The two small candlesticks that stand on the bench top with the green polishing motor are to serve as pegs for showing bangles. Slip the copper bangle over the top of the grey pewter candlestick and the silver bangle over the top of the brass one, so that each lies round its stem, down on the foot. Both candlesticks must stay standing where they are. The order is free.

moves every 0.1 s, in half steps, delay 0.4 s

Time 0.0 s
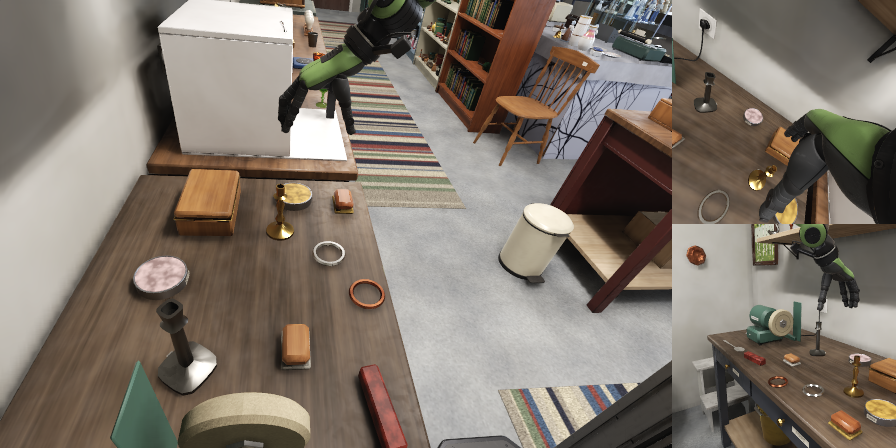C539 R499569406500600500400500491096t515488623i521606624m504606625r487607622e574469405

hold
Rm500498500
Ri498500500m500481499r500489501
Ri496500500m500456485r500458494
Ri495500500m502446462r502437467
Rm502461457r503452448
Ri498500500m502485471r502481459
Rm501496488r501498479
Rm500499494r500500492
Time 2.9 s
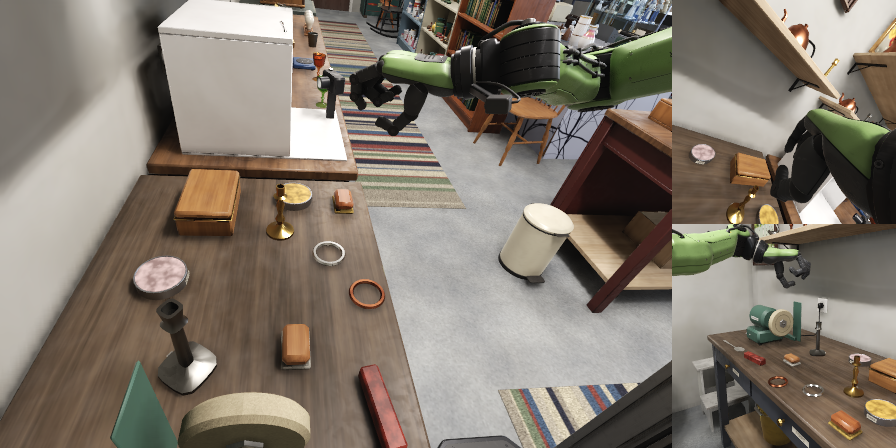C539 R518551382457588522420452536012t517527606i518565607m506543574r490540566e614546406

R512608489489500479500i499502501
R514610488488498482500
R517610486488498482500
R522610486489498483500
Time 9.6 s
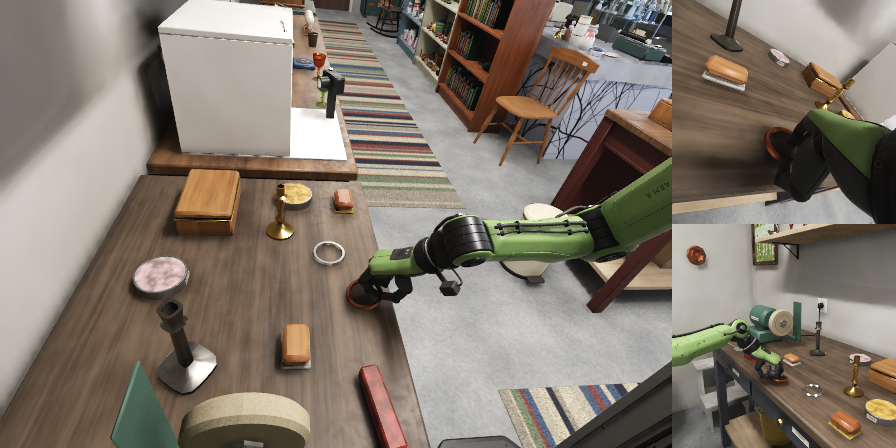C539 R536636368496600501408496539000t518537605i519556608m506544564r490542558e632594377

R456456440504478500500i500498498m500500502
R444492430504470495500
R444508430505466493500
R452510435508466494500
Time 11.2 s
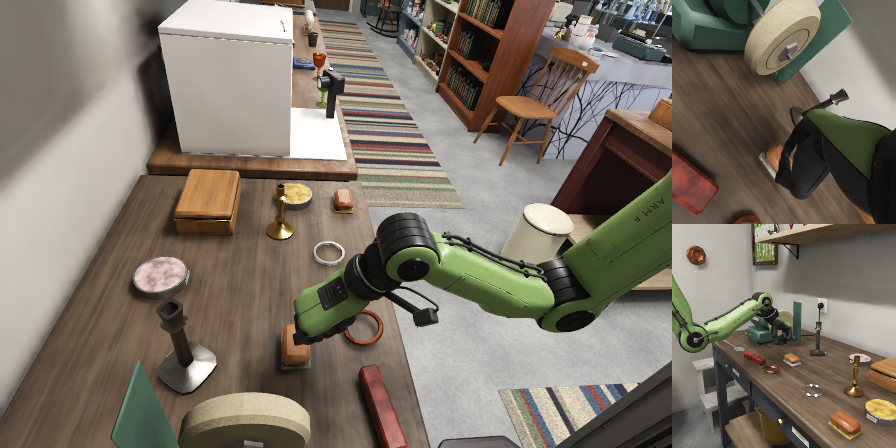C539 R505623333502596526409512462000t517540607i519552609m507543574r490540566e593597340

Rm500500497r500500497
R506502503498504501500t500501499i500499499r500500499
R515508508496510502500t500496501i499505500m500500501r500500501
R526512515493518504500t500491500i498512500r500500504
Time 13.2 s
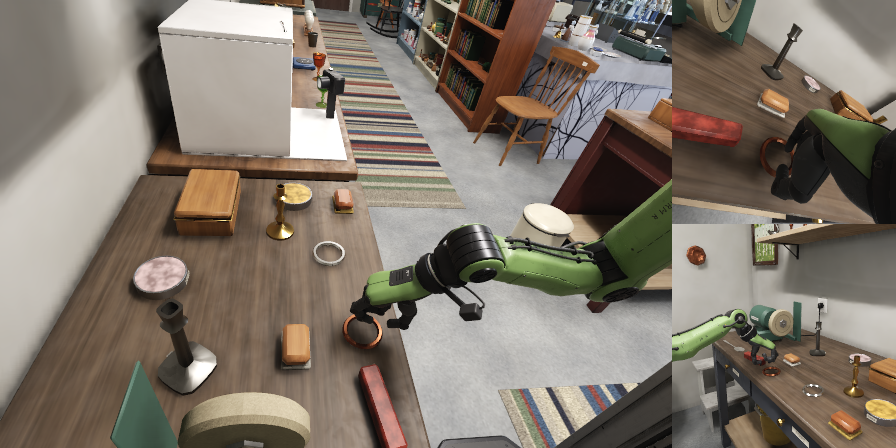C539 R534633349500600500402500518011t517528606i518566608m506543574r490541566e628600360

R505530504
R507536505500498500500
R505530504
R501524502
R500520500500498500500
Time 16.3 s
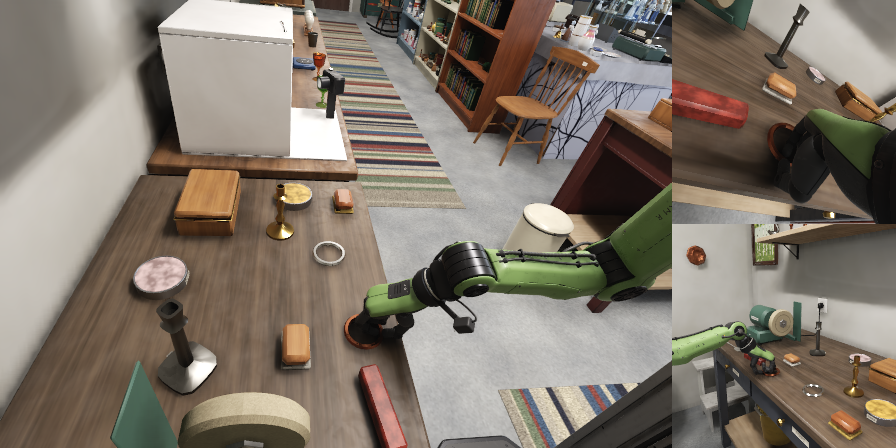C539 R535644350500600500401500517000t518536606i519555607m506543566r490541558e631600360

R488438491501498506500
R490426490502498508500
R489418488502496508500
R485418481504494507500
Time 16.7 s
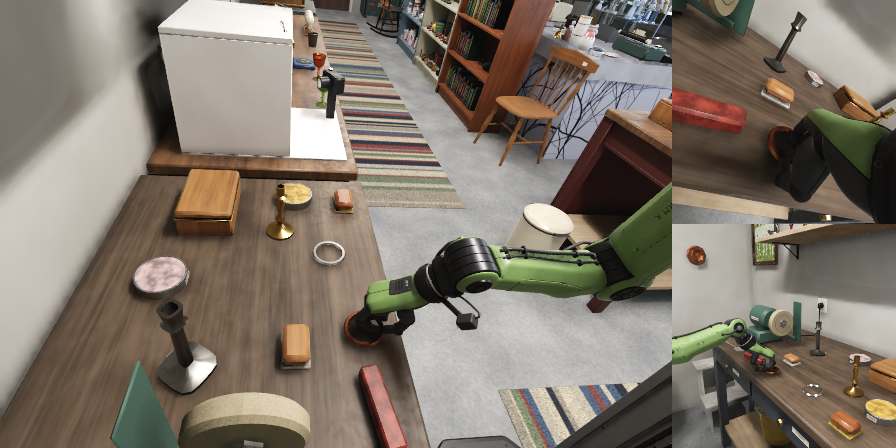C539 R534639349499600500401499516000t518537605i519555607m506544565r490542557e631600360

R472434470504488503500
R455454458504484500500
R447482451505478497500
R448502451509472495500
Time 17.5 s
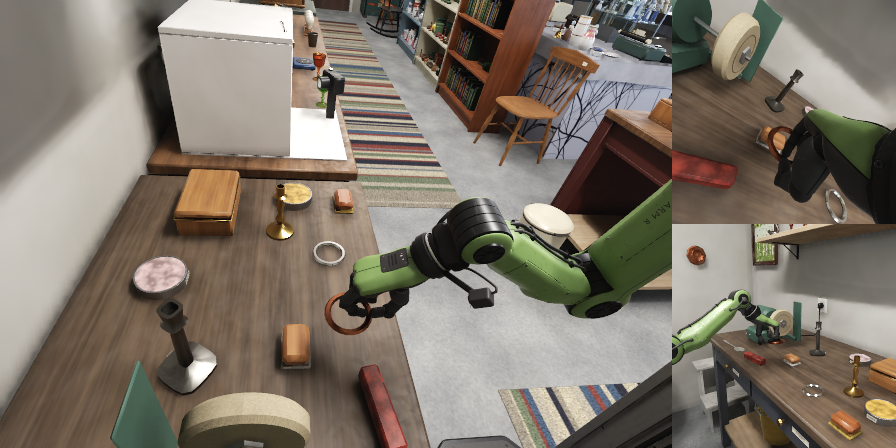C539 R521616337494600506400494497000t518537605i519555607m506544565r490543557e613602348

R465516482513474491500
R470514487513474491500
R474514494516474491500
R474514498516474491500
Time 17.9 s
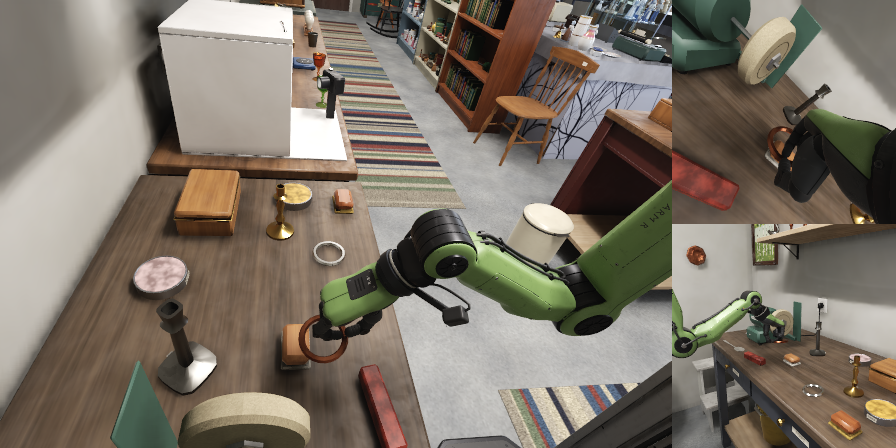C539 R512620331499599515403502476000t518537605i519555607m506544565r490543557e602600340

R475514500516474491500
R479512502515474490500t500502500i500496498
R483512502513478491500
R488510502510482493500
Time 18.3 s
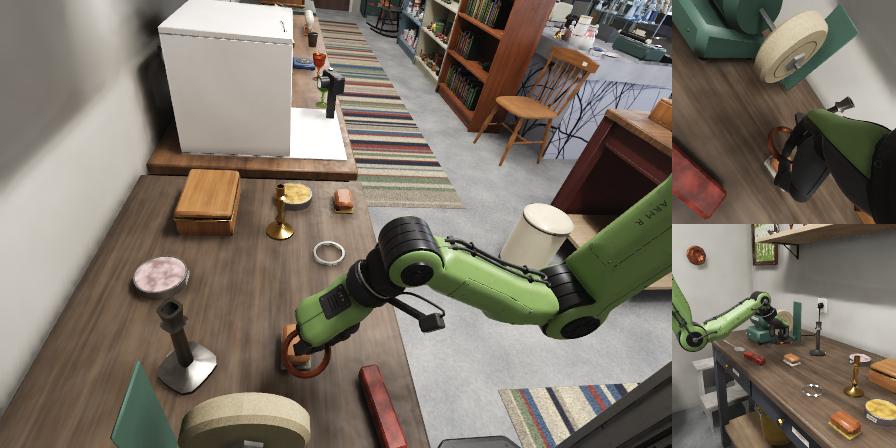C539 R507623330501597524409511460000t518537605i519555608m506544565r490543557e595598338

R494510501506486494500
R496506502505490497500
hold
R500500500
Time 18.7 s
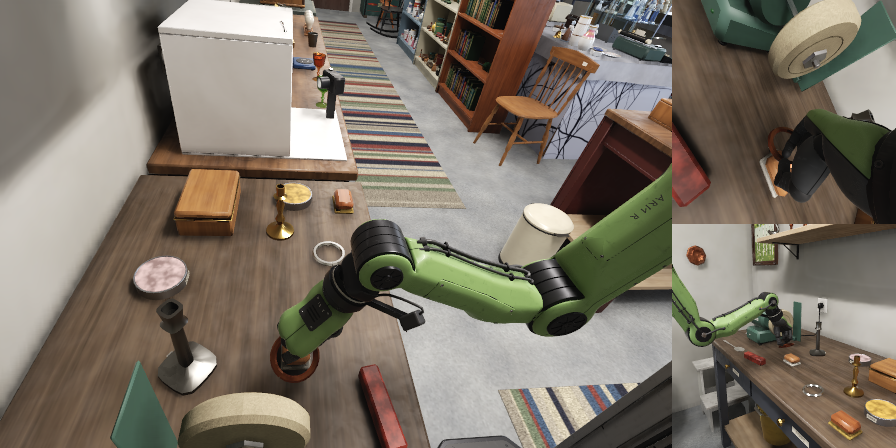C539 R502626331503593536419523446000t518537606i519554608m506544565r490543557e587594337

hold
hold
R500506500501496497500
R498512501504492495500
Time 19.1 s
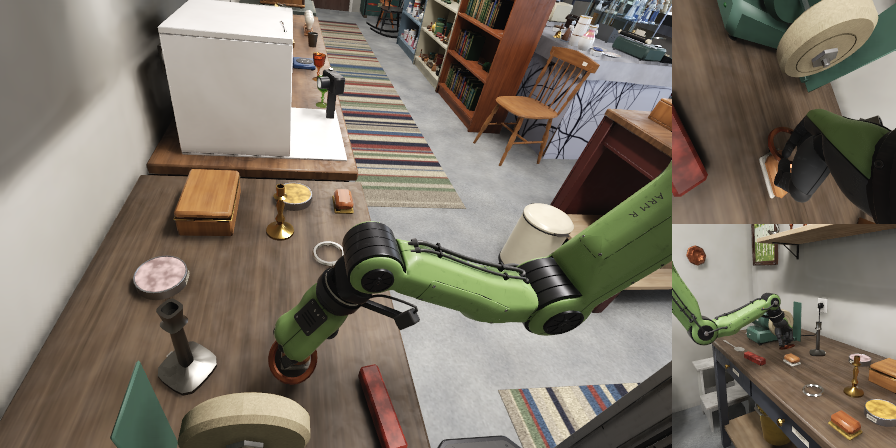C539 R502627331503592538422526443000t518537606i519554608m506544565r490543557e586594337

R496518502505488493500
R496520502506488490500
R498516501506488490500
R498512501503490494500
R500514500
R499518498
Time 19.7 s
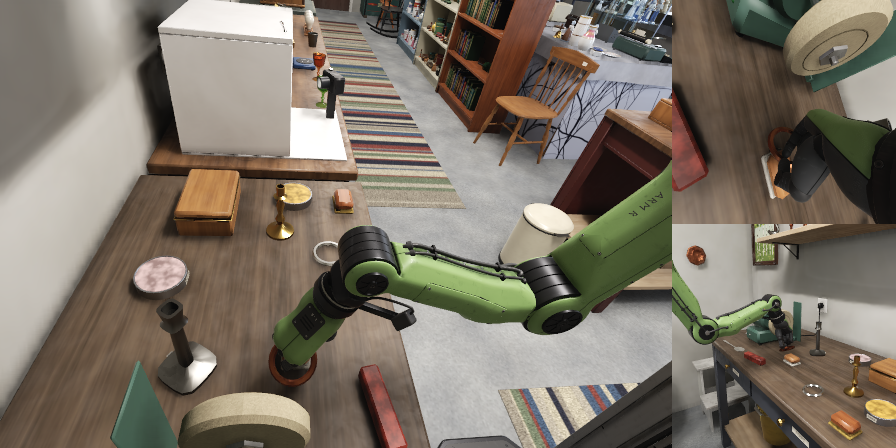C539 R501630332504591541427531439000t518537606i519554608m506544565r490543557e584593336

R500516500500500500500
R500512500t500501500
R502508499i500499499
R502508499t501500500i500501500
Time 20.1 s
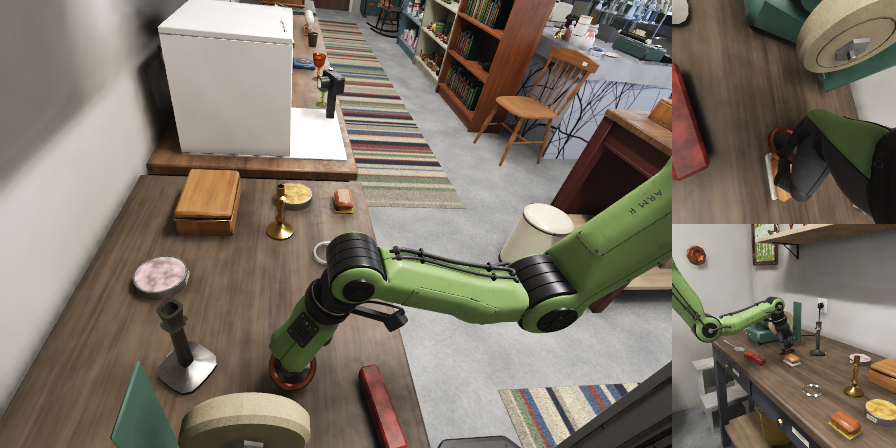C539 R501633332505590544432535436000t518537606i519554608m506544565r490543557e583592336

Rt501498500i500503500
Rt501497500i499504500
Rt501495502i499505501
Rt500493502i498509501m500499503r500499504
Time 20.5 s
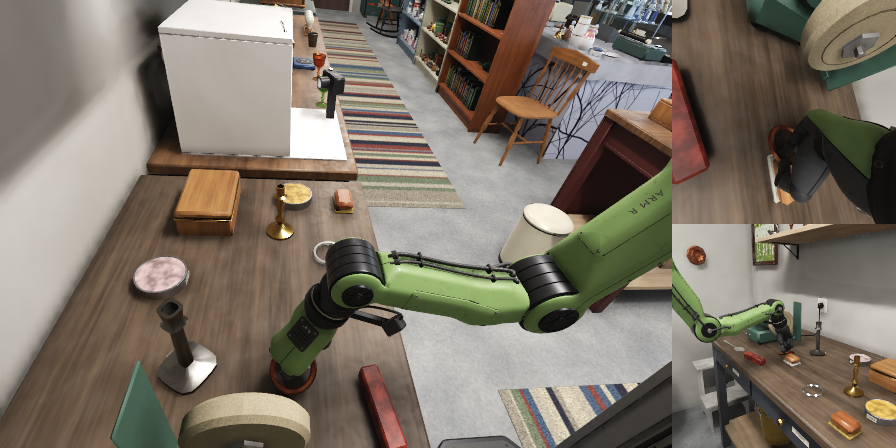C539 R501634332505590544432535436000t517536606i519554607m506544565r490543557e583592336

Rt500495501i499510501m500498504r500499505
Rt500500499i499509501m500499507r500499505
Ri500502500m500500506r500499505
Rt500502500i500498500r500499504
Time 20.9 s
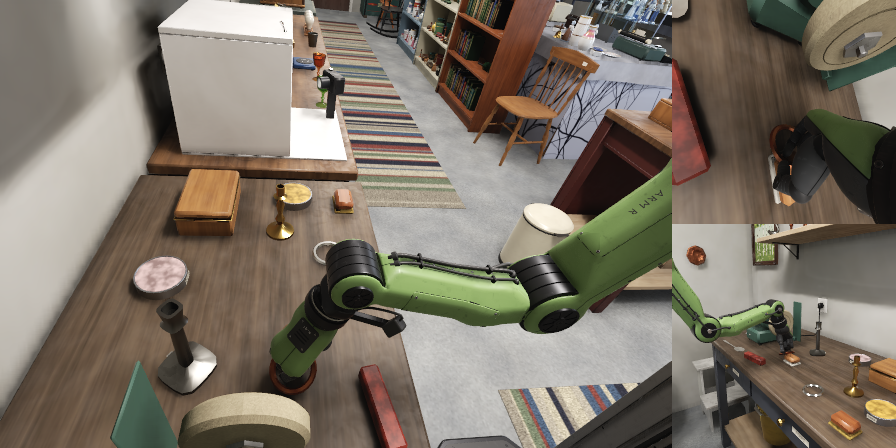C539 R501635332505590544432535436005t518531606i519558607m506544565r490542557e583592336

Ri500497500m500501502
hold
hold
R500488500
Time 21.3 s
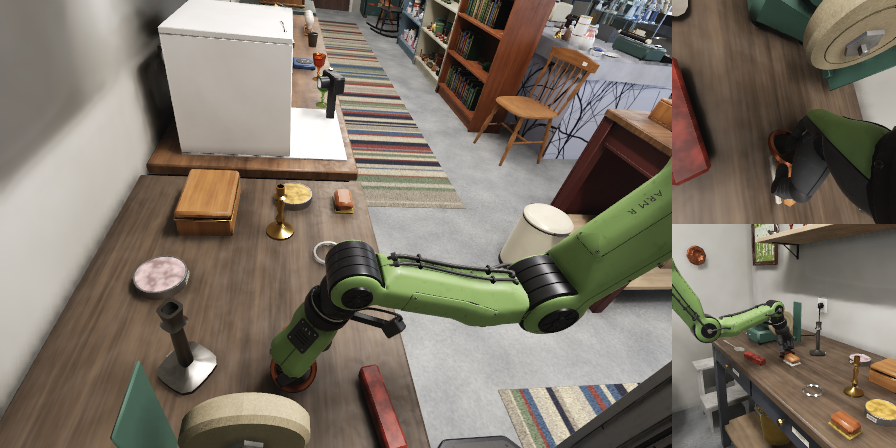C539 R501635332505590544432535436010t518529606i517567608m506543573r490541564e584592336

R500478500
R497478499498506501500
R497484499495514503500
R496488497491522505500
R495494496489526508500
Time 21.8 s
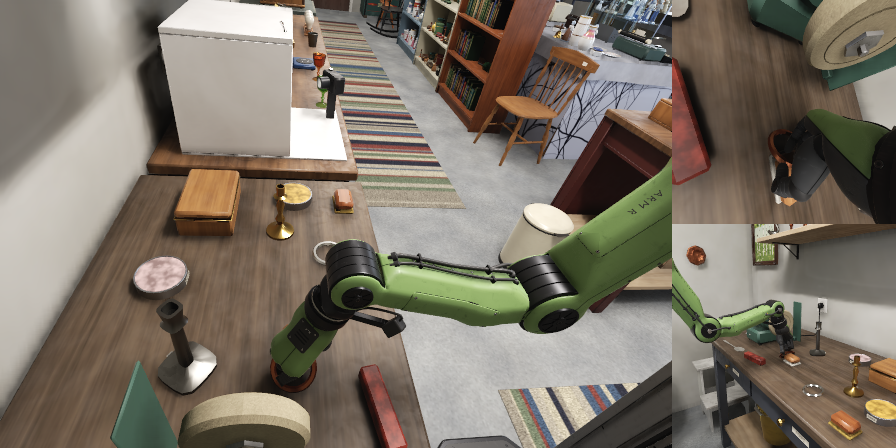C539 R501634332505590544432535436009t518530607i518565608m506544574r490540566e583592336

R494496494487528509500
R494496492484530509500
R494496492484530509500
R494498494484530509500
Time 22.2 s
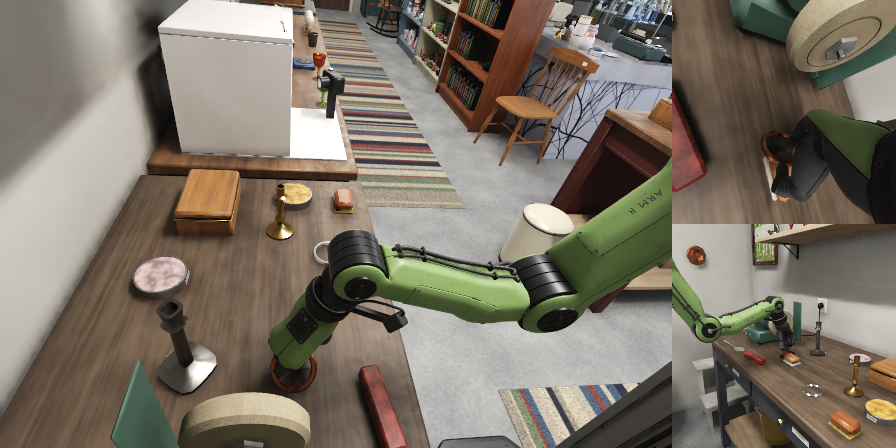C539 R500630331508592539424530443009t517530607i518565608m506544574r490540566e584592337

R495498496484530509500
R495498496484530509500
R495498496484528509500
R494498497482528509500
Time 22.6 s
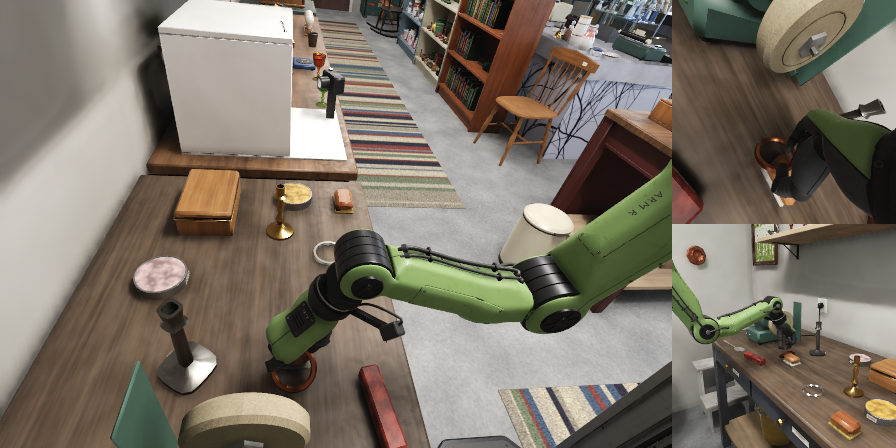C539 R499630329509596526411519459009t518530607i518565608m506544574r490540566e586593337

R495498498482528509500
R497498499481528508500
R497500499483526507500
R495500498485522506500
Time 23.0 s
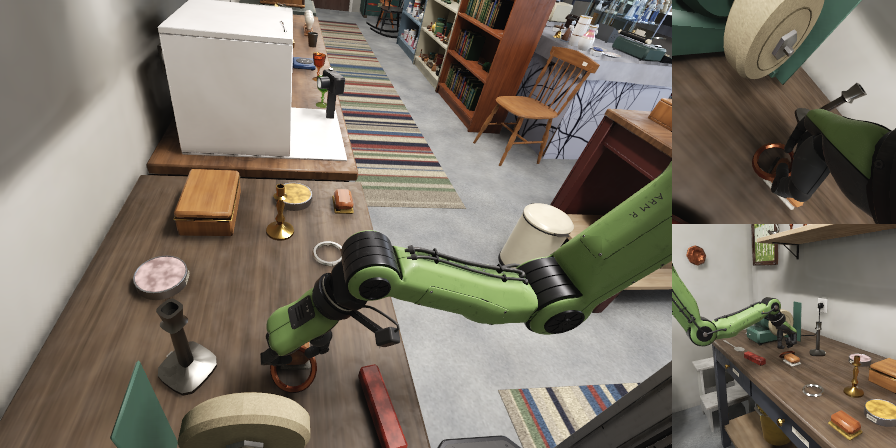C539 R498630328508599514404511475009t518530607i518565608m506544574r490540566e588594337

R496502500488518507500
R498502501491514505500
R500502500495508503500
R499500498498502501500
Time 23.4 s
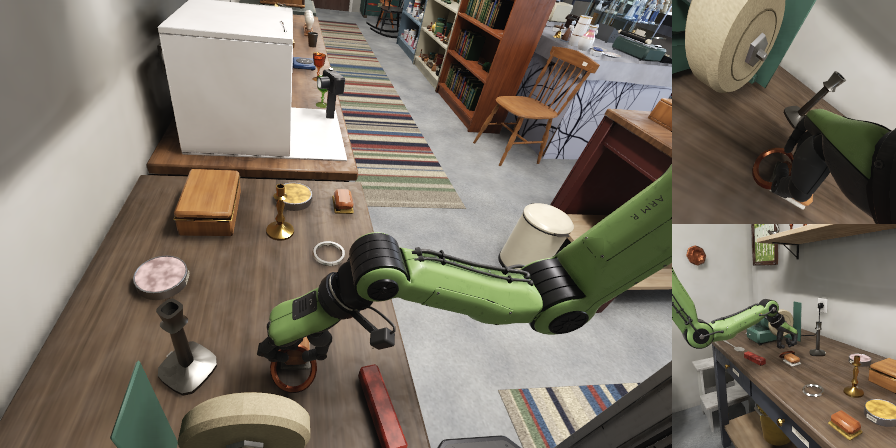C539 R497629327502600498400502496009t518530607i518565608m506544574r490540566e591596339

hold
hold
hold
Rt500497504i499504506
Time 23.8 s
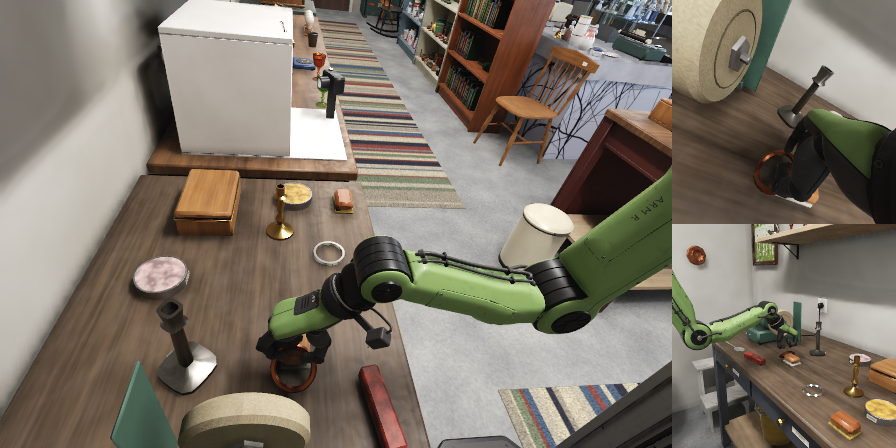C539 R496630327499600492400499505009t518530607i518565608m506544574r490540566e592596339

Rt500486513i497516515
Rt501471517i497531516
Rt499468512i499533508
Rt499474503i501521500
Rt497486498i501509498
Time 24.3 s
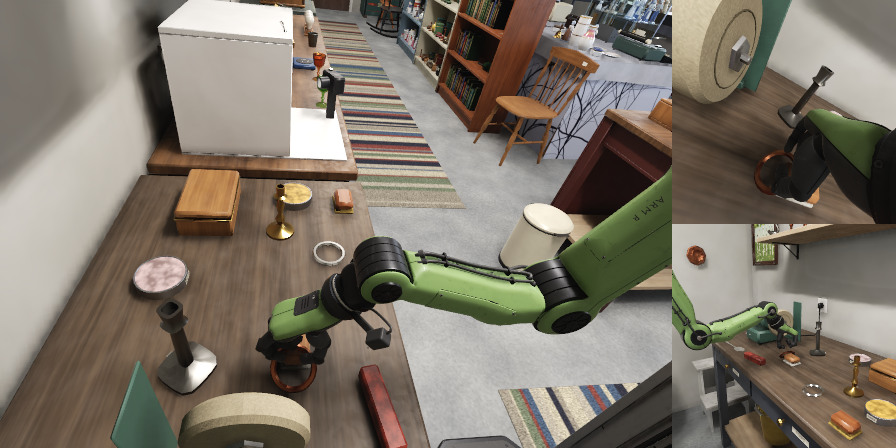C539 R496630327499600492400500505018t518525613i516572617m506544574r490540566e592596339

hold
hold
hold
hold
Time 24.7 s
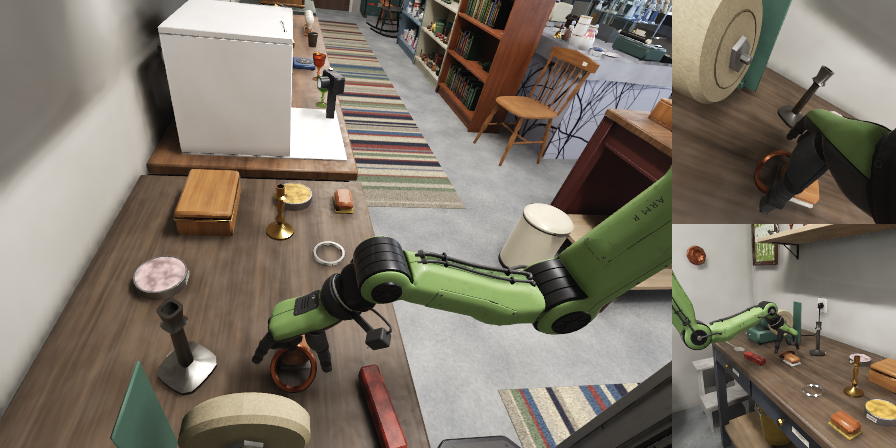C539 R496630327499600492400500504069t516490624i515605624m506544574r490540566e592596339

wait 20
R500502500503498496500t500504502i500498501
R500506500505494493500
R499508498507490487500
R501510497508488485500
R499510498508488485500
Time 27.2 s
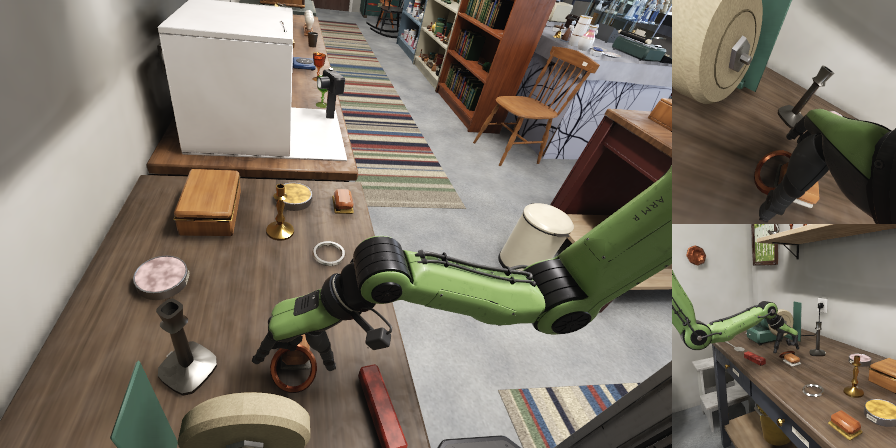C539 R496630327500600493400501504070t515489623i515603625m506544574r490540566e592596339

R500510500508488485500
R500508500507490487500
R500508500504492491500
R500510500
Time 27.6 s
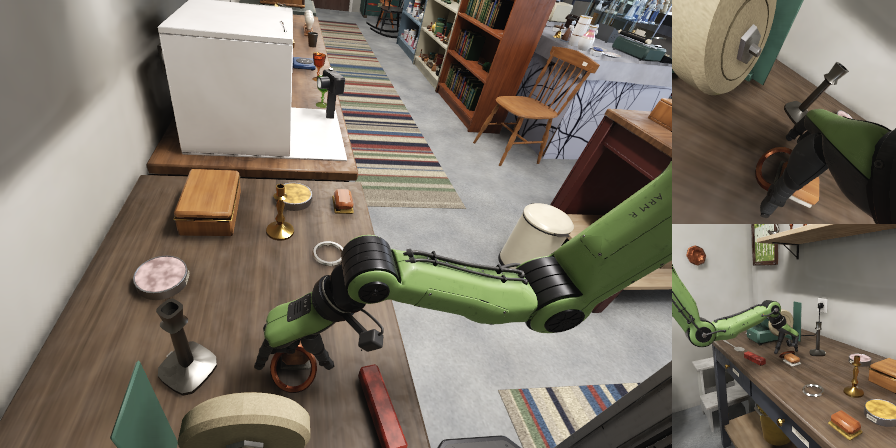C539 R497632327511599499401511496065t515492624i515601625m506544574r490540566e587594338

R502514499
R502514499
R500510500
R500506500
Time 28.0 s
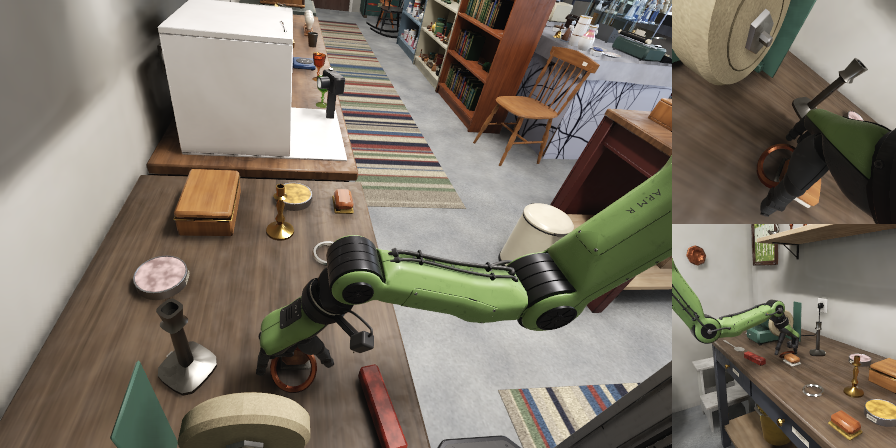C539 R497633327517598503402518491065t515492624i515601625m506544574r490540566e584592338

hold
hold
Rt500505500i500496500
Rt500506500i500495500
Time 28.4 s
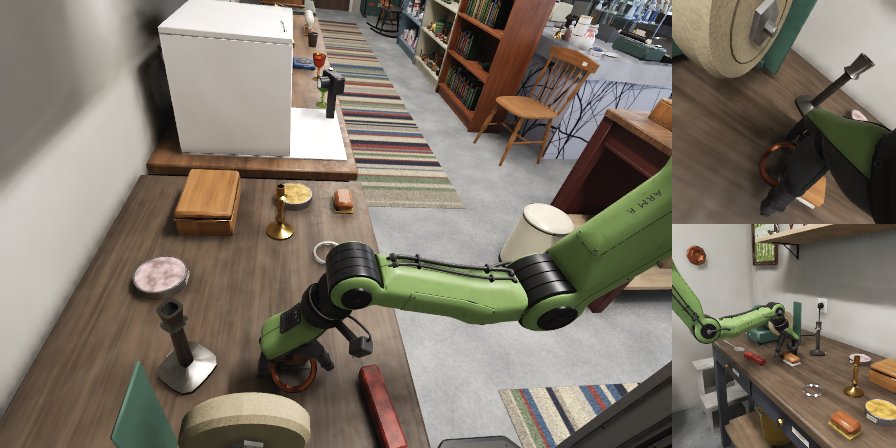C539 R497636327517598503402518491065t515492624i515601625m506544574r490540566e584592337

Rt500505500i500495500
Rt500504501i500496501
Rt500509501i500491501m500500498r500500498
Rt500501500i500499500m500500501r500500501
Rt500498499i500503499m500500501r500500501
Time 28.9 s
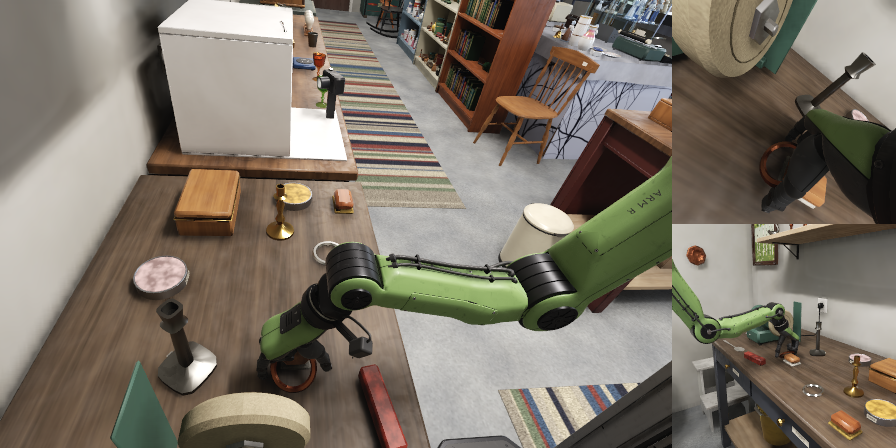C539 R497636327517598503402518491057t515498624i515596625m506544574r490540566e584593337

hold
hold
Rt500505500i500495500
Rt500506500
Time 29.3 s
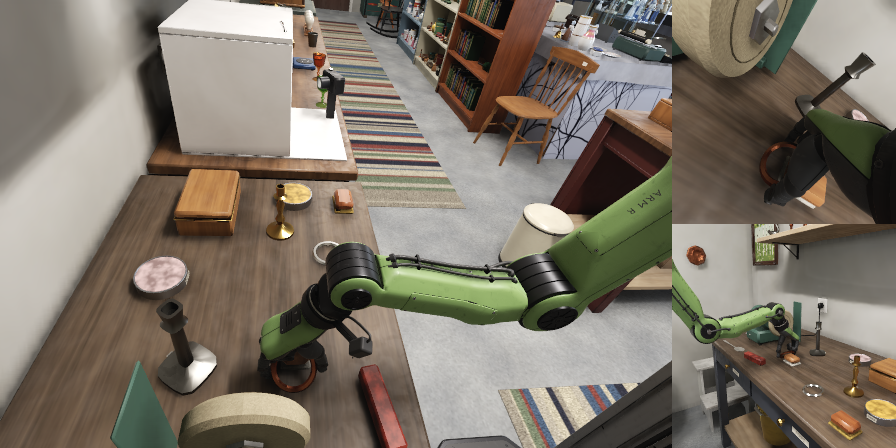C539 R497636327517598503402518491050t515502625i515591626m506544574r490540566e584593337

Rt500506500i500495500
Rt500505500i500495500
Rt500505500i500495500
Rt500502500i500498500
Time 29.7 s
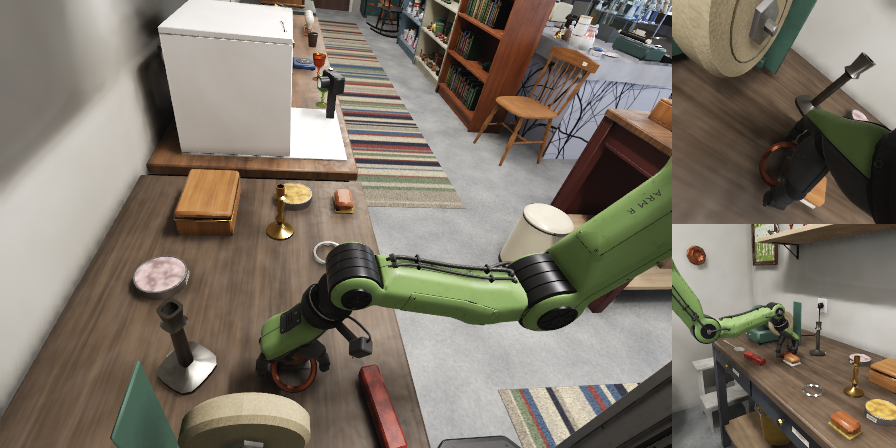C539 R497636327517598503402518491050t515502624i515591625m506544574r490540566e584593337

R500500500t500506500i500495500m500500498r500500499
Rt500509500i500491500m500500497r500500497
Rm500500497
Rt501510500i501490500m500500497r500500497
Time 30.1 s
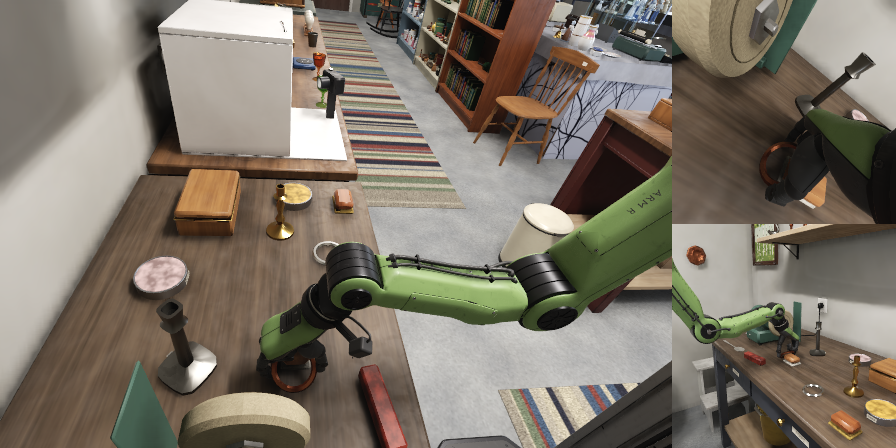C539 R497636327517598503402518491044t515506624i515588625m506544574r490540566e584593337

Ri501491500m500500497r500500497
Rm500500497
Rm500500497r500500497
R499498498500502500500
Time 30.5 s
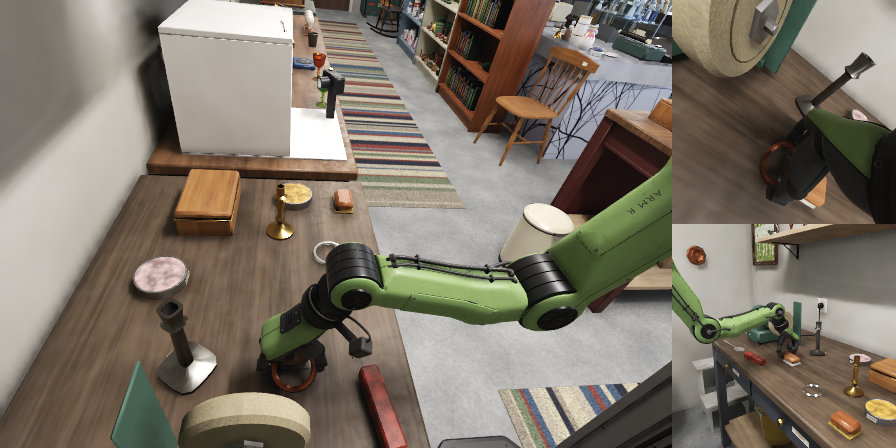C539 R497636327517598503402518491043t515507624i515586625m506544571r490540563e584593337

R499494498496504502500t500510500m500500497r500501497
R497486495496508505500
R494480494492512506500m500500497r500501498
R489474492489518508500
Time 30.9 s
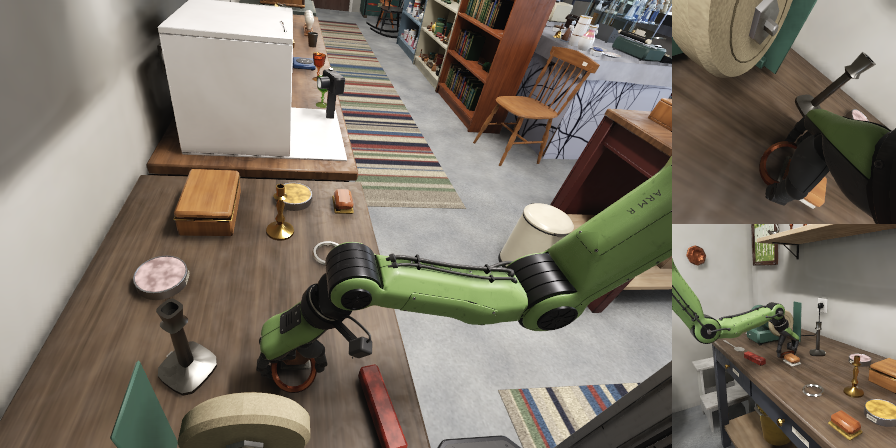C539 R497636327517598503402518491043t515507624i515586625m506544568r490540560e584593337

R484468491486522512500
R478462493483524514500m500501499r500501499
R475458495483526514500
R472456499483526514500
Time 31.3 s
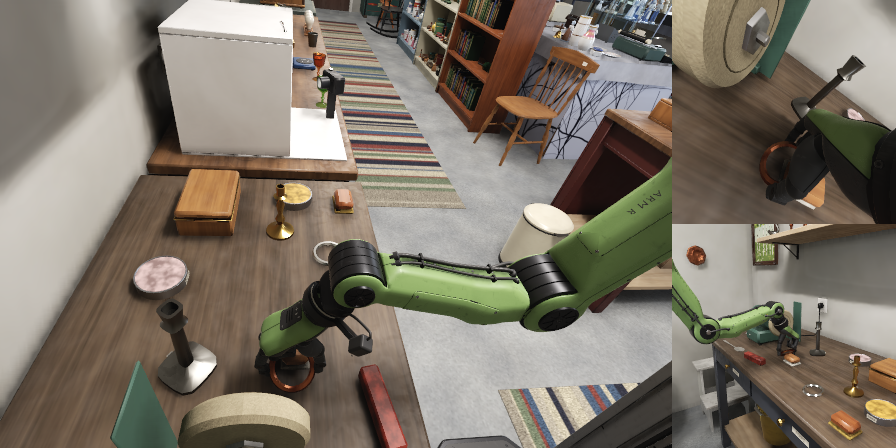C539 R496633326514599497401514498042t515508624i515586625m506544564r490542557e585593337

R471454504481526515500
R469450510481526515500
R469448514481526515500
R468444517481526515500
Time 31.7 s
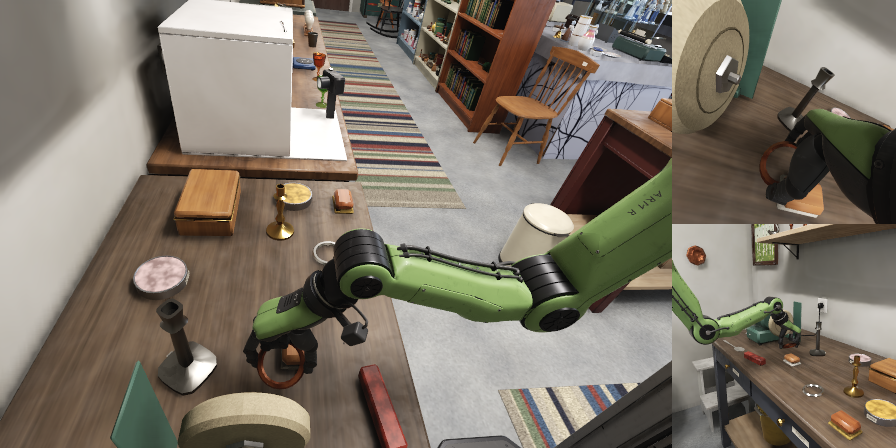C539 R490625324502599484401505515043t515508624i515586625m506545563r490543556e584593338

R467442522483526514500
R460436526483526514500
R456434528481526515500
R445436525481524515500
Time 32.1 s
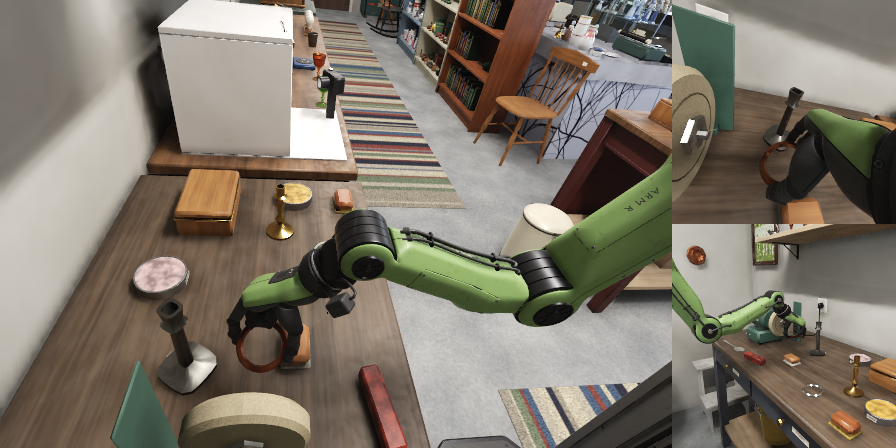C539 R483614326487595471406497534043t515508624i515586625m506545563r490543556e582592340

R430446517480522513500
R423466505481518510500
R429492495482514505500
R446508488486508503500
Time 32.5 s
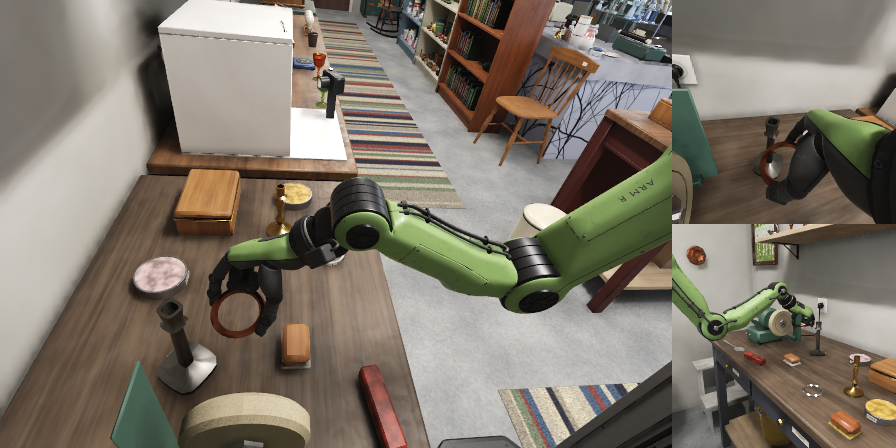C539 R474600331471588462415494552043t515508624i515586625m506545563r490543556e576587344

R464514488489504501500
R482514492
R495506498498502501500
hold
